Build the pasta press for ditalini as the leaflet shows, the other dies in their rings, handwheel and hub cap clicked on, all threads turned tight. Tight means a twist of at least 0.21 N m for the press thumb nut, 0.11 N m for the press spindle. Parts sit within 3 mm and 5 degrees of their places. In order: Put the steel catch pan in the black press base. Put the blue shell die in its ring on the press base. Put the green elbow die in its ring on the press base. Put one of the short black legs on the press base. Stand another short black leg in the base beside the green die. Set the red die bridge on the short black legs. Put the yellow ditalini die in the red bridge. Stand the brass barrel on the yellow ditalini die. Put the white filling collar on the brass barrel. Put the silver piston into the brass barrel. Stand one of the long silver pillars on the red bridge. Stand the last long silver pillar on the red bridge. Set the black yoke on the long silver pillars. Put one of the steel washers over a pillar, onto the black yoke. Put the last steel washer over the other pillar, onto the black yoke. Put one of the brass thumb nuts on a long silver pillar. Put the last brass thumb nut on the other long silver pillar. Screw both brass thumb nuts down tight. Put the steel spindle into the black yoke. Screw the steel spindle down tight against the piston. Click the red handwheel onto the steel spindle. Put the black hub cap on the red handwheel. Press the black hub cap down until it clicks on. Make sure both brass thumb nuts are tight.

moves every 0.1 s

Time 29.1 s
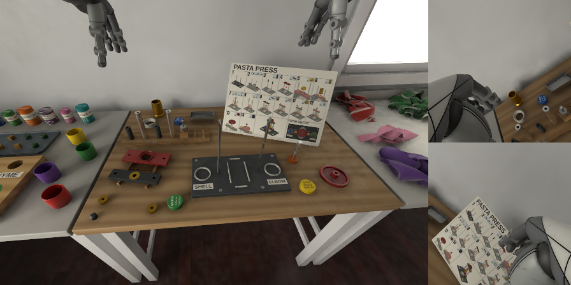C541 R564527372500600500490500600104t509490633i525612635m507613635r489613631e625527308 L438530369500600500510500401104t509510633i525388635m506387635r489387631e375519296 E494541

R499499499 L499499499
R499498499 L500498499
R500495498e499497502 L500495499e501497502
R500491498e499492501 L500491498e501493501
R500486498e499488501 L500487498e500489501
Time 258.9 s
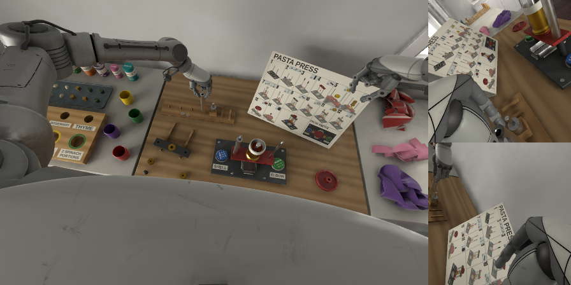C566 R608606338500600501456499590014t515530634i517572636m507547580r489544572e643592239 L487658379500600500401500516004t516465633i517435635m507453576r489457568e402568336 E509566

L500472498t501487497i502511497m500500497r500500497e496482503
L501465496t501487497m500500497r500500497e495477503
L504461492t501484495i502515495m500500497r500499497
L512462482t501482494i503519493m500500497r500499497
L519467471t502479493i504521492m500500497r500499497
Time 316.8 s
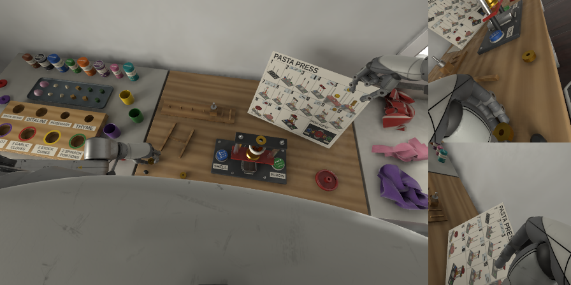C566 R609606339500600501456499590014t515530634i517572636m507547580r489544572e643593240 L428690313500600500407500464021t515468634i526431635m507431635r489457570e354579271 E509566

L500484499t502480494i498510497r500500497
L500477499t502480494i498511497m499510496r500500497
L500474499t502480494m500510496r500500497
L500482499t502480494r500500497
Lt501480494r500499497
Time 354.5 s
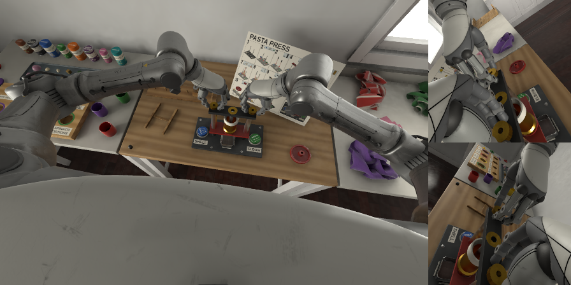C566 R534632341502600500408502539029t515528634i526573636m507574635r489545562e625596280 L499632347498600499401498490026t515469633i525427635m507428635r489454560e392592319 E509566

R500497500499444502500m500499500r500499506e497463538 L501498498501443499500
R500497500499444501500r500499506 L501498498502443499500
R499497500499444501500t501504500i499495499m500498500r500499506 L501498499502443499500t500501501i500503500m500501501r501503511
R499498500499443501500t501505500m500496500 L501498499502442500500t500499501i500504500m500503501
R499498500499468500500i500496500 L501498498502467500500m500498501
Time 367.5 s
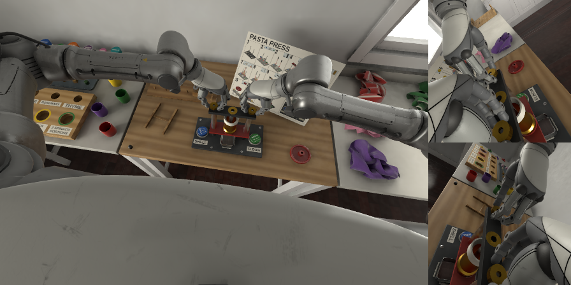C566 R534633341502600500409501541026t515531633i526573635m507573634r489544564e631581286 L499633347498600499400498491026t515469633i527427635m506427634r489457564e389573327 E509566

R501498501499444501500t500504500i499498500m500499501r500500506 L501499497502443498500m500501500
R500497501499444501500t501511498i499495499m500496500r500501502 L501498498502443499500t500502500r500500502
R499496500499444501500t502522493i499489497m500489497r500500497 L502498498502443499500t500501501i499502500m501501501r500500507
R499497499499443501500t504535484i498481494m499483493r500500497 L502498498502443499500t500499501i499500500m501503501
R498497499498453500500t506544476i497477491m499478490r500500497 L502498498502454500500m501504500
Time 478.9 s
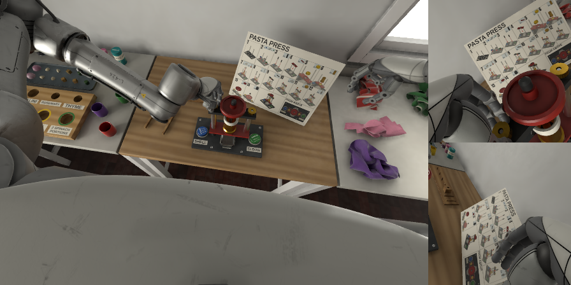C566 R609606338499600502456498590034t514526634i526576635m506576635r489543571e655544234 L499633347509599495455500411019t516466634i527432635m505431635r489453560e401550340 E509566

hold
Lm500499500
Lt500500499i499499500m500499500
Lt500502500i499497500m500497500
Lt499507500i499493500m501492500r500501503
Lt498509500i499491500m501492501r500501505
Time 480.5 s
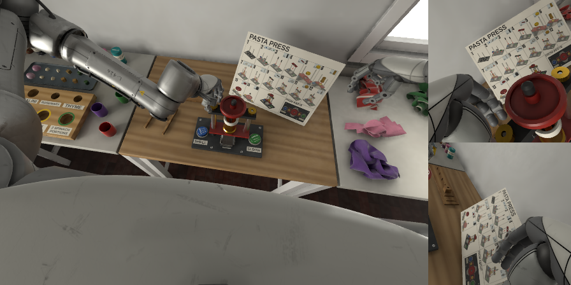C566 R609606338499600502456498590034t514526634i526576635m506576635r489543571e655543234 L499630347509599495455500411037t514476634i525423635m507423635r489456572e400549340 E509566

L502471499t500501500
L516472500501497501500e521478511
L532477499501494503500e544483519
L544481495501493504500e560488521
L548486491501493503500e564491518
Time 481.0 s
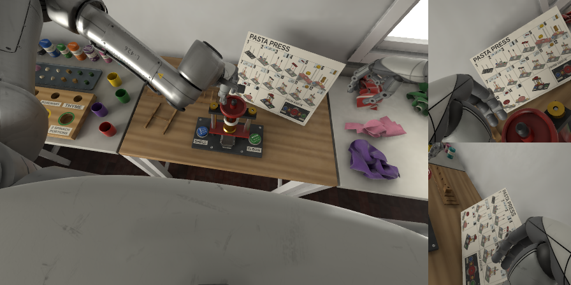C566 R610606338499600501456498590034t514526634i526576635m506576635r489543571e655544234 L514617346506600497462500407038t514477634i525423635m507423635r489456572e416540346 E509566

L549494490502494503500
L546504490502494503500
L536514489501493503500
L524519489501493503500e546517500
L512513493e528510499
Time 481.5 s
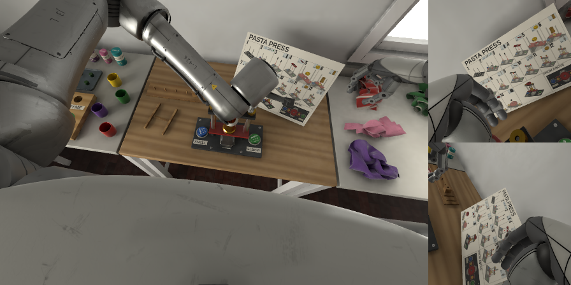C566 R609607338499600502456498590034t514526634i526576635m506576635r489543571e654544234 L533623341500600499474499404038t514477634i525423635m507423635r489456572e446544350 E509566

L503504497501499500500
hold
hold
hold
hold
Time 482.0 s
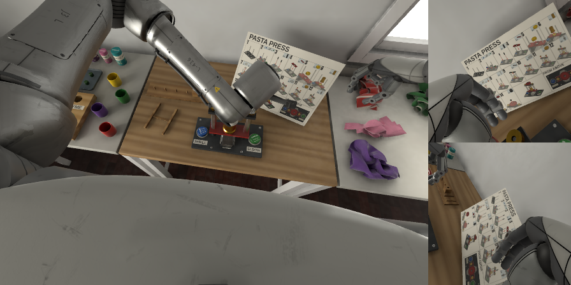C566 R609606338499600502456498590034t514526634i526576635m506576635r489543571e655544234 L533623341500600500474500403038t514477634i525423635m507423635r489456572e448545350 E509566

L500507500
L500515500t500499500i500501500m500501500
L499519499t500497500
L498518499t501486498i499506499m500506499r500500498
L498513499t500499500i500502500m500502500r500500499
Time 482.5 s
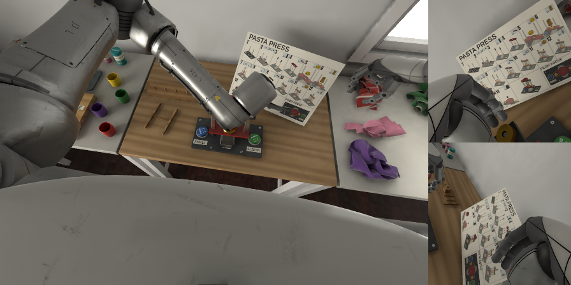C566 R609607338499600502456498590034t514526634i526576635m506576635r489543571e655544234 L533631341500600500474500403027t515469633i525426635m507426635r489456571e449551349 E509566

L499509498t500498500i500504500m500504500r500500501e504505499
L499504499t499504501i501503501m500504501r500500501
Lt500503500i500504500
Lt500498500i500501500m500501500
Lt502479494i499509497m500509496r500500498
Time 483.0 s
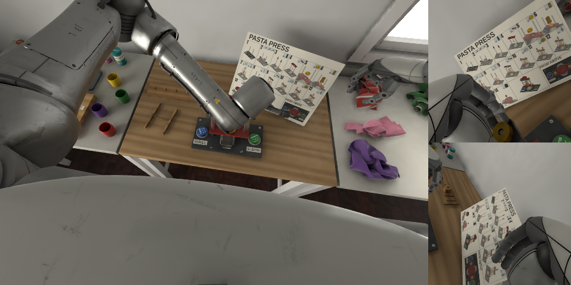C566 R609607338499600502456498590034t514526634i526576635m506576635r489543571e655544234 L534633341500600500474500403026t515471634i525430635m507429635r489456571e449552349 E509566

Lt504461485i498517494m499517492r500500497
Lt506455476i497523490m499523488r500500497
Lt505458478i497521491m499522489r500500497
Lt505460480i496522491r500500497
Lt505457478i496523491m498524488r500500497
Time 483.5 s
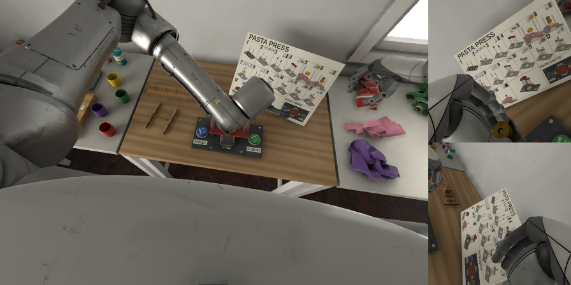C566 R609607338499600502456498590034t514526634i526576635m506576635r489543571e655544234 L534633341500600500474500403018t516466633i525432634m507431635r489456566e449552349 E509566

Lt506456477r500500497
L498499499500503500500t506456476r500499497
L498499499500509500500t505456476r500499497
L498499500500514500500t505457477r500499497
L497499500500516500500t505458478m502522489r500499498
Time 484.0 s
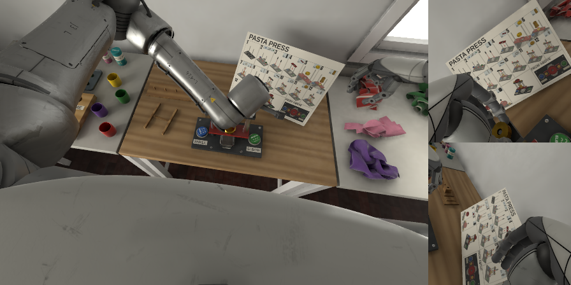C566 R609607338499600502456498590034t514526634i526576635m506576635r489543571e654544234 L534633341500600500461500408018t516466633i526432635m503432634r489455562e447551349 E509566

L497499500500512500500t505458478
L498499500500506500500t504459479r500498499
Lt504459480i496523491m502520490
Lt504460480i496522491
Lt503461481m501519491
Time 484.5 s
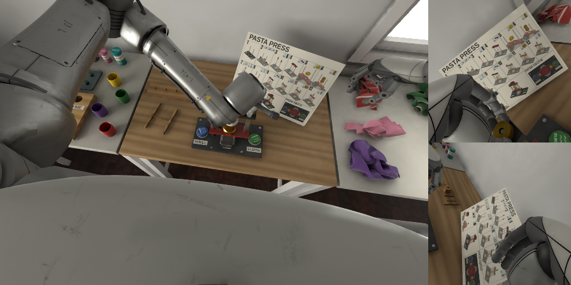C566 R609607338499600502456498590034t514526634i526576635m506576635r489543571e655544234 L533633341500600500454500411018t516466633i527432635m507433634r489453560e444550349 E509566

Lt501479492i497511496m499510496
Lt500499500i500501500m499500500
Lt500501500i500499500m499499500
Lm499499500
L499499498t500500499i500499500
Lm499499500
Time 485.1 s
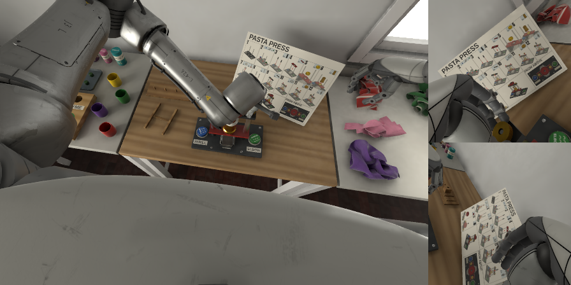C566 R609607337499600502456498590034t514526634i526576635m506576635r489543571e655544234 L533633341500600500453500411023t515469633i527429635m505430635r489453560e444550349 E509566

Lt499504500i500496500m500495500r500500501
Lt499508501i499492500m501491500r500502505
Lr500501505
Lt499504501i499497500m501497500r500501506
Lr500501505
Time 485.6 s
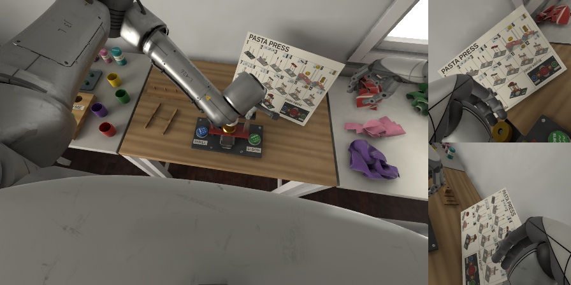C566 R609607338499600502456498590034t514526634i526576635m506576635r489543571e655544234 L533633341500600500453500412039t514477634i526422635m506422635r489455567e444550349 E509566

Lt500499500i500501500m501501500r500502505
hold
Lr500501502
hold
L499499499500497500500t500497500i500503500m500503500e504500500
L499499499500490500500t500495500i500502500m500502500e508502500
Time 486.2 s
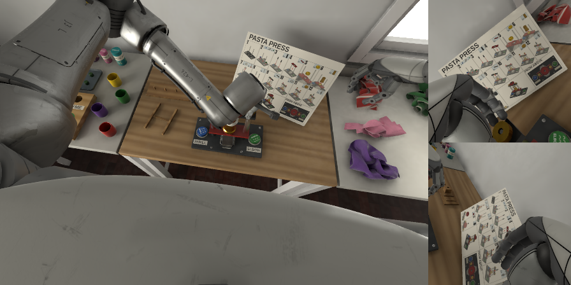C566 R609607338499600502456498590034t514526634i526576635m506576635r489543571e655544234 L534633341500600500455500411036t514475634i526423635m507423635r489457571e445550349 E509566

L499499499501485500500t502479495i499510498m500509497r500500498
L499499499501484500500t500499500i500502500m500501500r500500501
L499499499500484500500t500499500i500501500m500500501r500500501e514508498
L499499500500484500500t500489497i500503499m500503499r500499498
L499500499500487500500t502475492i499511497m499511496r500500497
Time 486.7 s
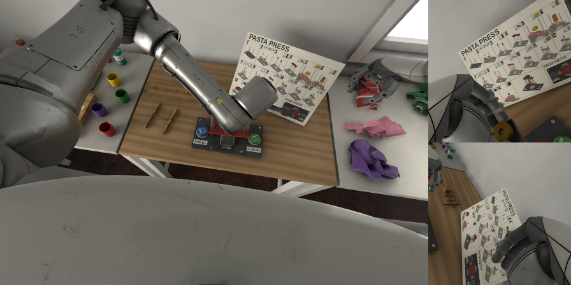C566 R609606338499600502456498590034t514526634i526576635m506576635r489543571e655544234 L533633341500600500482500402024t516468633i525428635m507427635r489456571e451553349 E509566

Lt503473490i498513496m499513495r500500497
Lt502477492i498511497m499511496r500500497
L499499500t501481494i499509498m500510497r500500497
Lt503468486i498516495m500516494r500500497
Lt505457477i497522492m499521491r500499497
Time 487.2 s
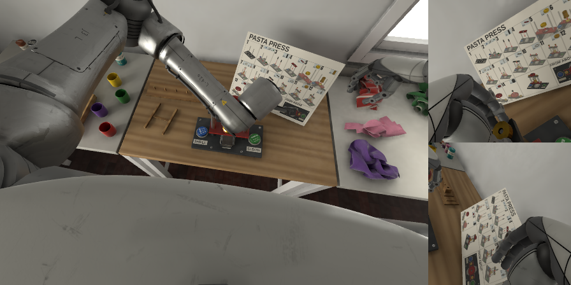C566 R609606338499600502456498590034t514526634i526576635m506576635r489543571e655544234 L534633341500600500487500401019t516466633i526431634m507429634r489456566e452554348 E509566

L499499499500503500500t506456476m499522490r500499497
L499499499500510500500t506454475i497523491m499523490r500499497e493491502
L498499500500516500500t506455475m500523489r500499497
L498499500500518500500t505459479i497520493m499521491
L498500500500518500500t506455475i495521492m499522490r500499499
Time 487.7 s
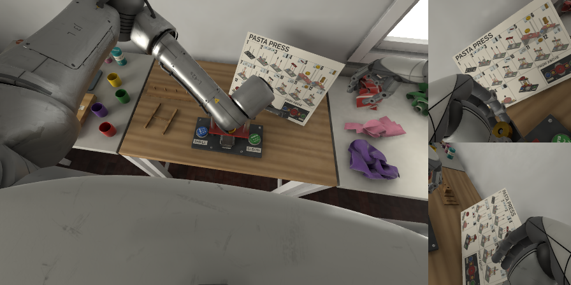C566 R609606338499600502456498590034t514526634i526576635m506576635r489543571e655544234 L534633341500600500469500405018t516465633i527432634m506430634r489455561e448551349 E509566

L498500500500518499500t506456476e487492501
L497500501500519499500t505457477m502521490
L497499502500519500500t505459478i496519492m504522489
L496499503500515500500t504460479i496517493
Lt504461480i497517493m502523489
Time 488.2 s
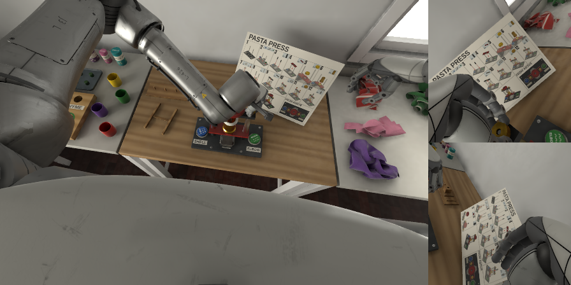C566 R609607338499600502456498590034t514526634i526576635m506576635r489543571e654544234 L534633341500600500442500419017t516464633i526433634m505429635r489454561e441548350 E509566

Lt503461481i497517493m501522490
Lt503463482m500521491
Lt503464483m499520491
Lt501481493i497509497m500510496
Lt500499500i501500500m501500500
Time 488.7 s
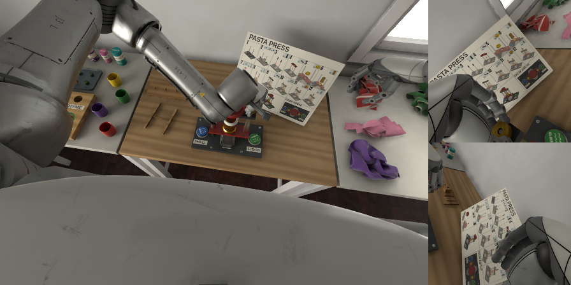C566 R609607338499600502456498590034t514526634i526576635m506576635r489543571e655544234 L533633341500600500440500420017t516465633i527433635m505430635r489454561e441548350 E509566

Lt500501500i500499500m501499500
Li500499500m501499500
Lt500499499i499499500m501499500
Lt500499499i500499500m500498500
Lt500503499i500495500m500495500
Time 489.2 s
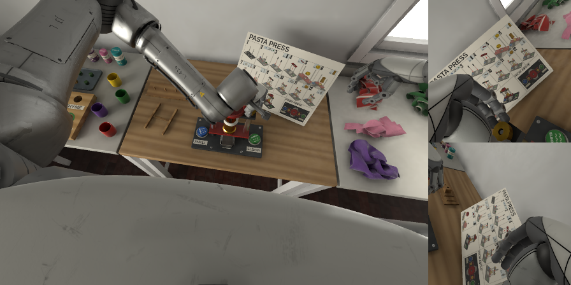C566 R609607338499600502456498590034t514526634i526576635m506576635r489543571e655544234 L533633341500600500440500420023t516468633i527430635m506427635r489454561e441547350 E509566

Lt499509500i499490500m500491500r500502505
Lt498510500m500494500r500501506
Lt499505501i499496500m500498500r500501506
Li499501501m500502500r500501506
hold
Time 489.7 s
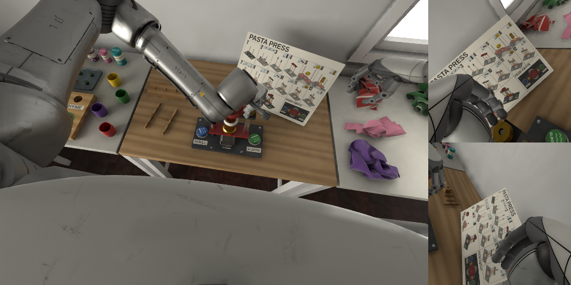C566 R609607338499600502456498590034t514526634i526576635m506576635r489543571e655544234 L533633341500600500440500420038t514477634i526422635m507422635r489456569e440547349 E509566

Lm500502500
Lr500500501
Lr500500501
L499500499500496500500t500497500i500502499m500503500
L499500499500489500500t500492499i500506499m500503499r500500499
L499499499500484500500t500499500i500502500m500501500r499500500e513504500
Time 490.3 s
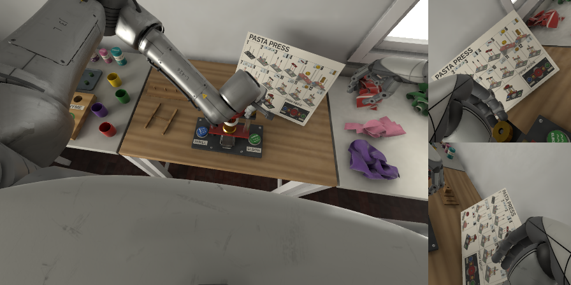C566 R609607338499600502456498590034t514526634i526576635m506576635r489543571e655544234 L533633341500600499449500414029t515472634i526427635m506425635r489457571e442549349 E509566

L500499498501483500500t500498500i500501500m500501500r499500500
L500499498501483500500t501489498i499505499m500506499r500500499
L499499499500483500500t500501500i500501500m500501500r501500500
L498499499500486500500t500498500i500501500m500501500
L499499499t500493498i500503499m500502499r500500498
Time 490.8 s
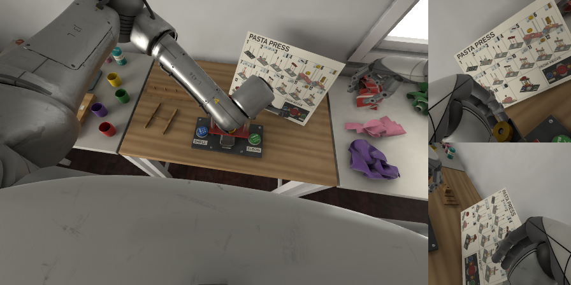C566 R609606338499600502456498590034t514526634i526576635m506576635r489543571e655543234 L533633341501600500475500403025t515470634i525428635m506427635r490457571e448552349 E509566

Lt501487497i499506498m500506498r500500497
Lt499503501i500498501m500499501r500500501
Lt500494499i500502500m500502500r500500502
Lt502474491i499512497m500511496r500499500
Lt505457479i497522492m499521490r500500497
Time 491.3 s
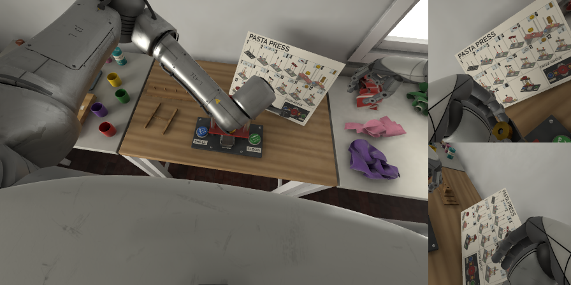C566 R609606338499600502456498590034t514526634i526576635m506576635r489543571e655543234 L534633341500600500475500403020t516466633i526431635m507430634r489456570e449553349 E509566

Lt506455476i497523491m499522489r500500497
L498499500500504500500t506455475i497524490m499524488r500500497
L498499500500511500500t506455475m499524489r500500497e493493501
L498499500500516500500t506455475r500500497
L498499501500518500500t506455475r500499497
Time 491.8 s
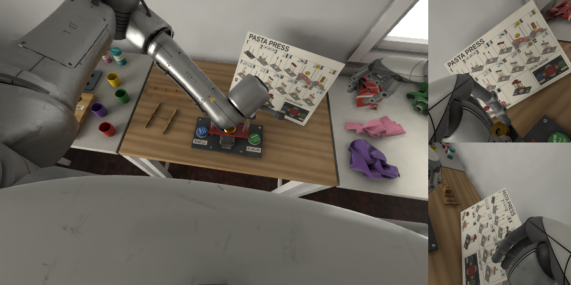C566 R609606338499600502456498590034t514526634i526576635m506576635r489543571e654544234 L534633341500600500459500409012t516463633i527438633m499431634r489456565e446551350 E509566

L496499502501518500500t505457476i495516493m505524488r500499497e486491501
L495499503501517500500t505458476m507524488r500499497e487489501
L496499504500514500500t505458476m507525487
L496499504t504459477i495517493r500499498
Lt504459477
